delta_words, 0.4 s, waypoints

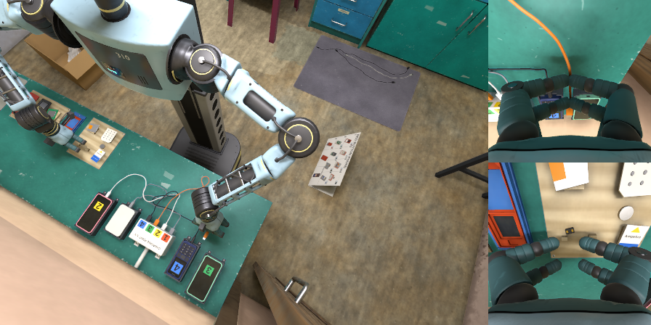R -689 942 404, 0 100 0, 89 0 -46, 23, tips 19 -20 109, 19 19 109, -19 20 109, -19 -19 109. L -117 900 75, -3 98 -20, 90 -6 -44, 0, tips 19 5 109, 19 -7 109, -19 -6 109, -19 6 109. Base. Camera 1774, -1 95 32, 100 1 0

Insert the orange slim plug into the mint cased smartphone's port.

R right 0 tipaway 0 close 1t500500500i500500500m500500500r500499500 L right 41 down 46 near 40 tipaway 12 cw 1 tipright 3t500492494i500512490m500511491r500489491
